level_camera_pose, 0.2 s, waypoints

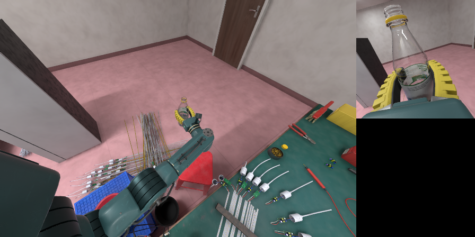R 21 513 462, -43 0 90, 90 0 43, 54. Base. Head 98 52. Camera 1480, 0 79 61, 100 0 0
R505628366457500590590500543054 B500500500 E500500

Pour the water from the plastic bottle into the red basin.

R505628366457500590590500543044 B459467553
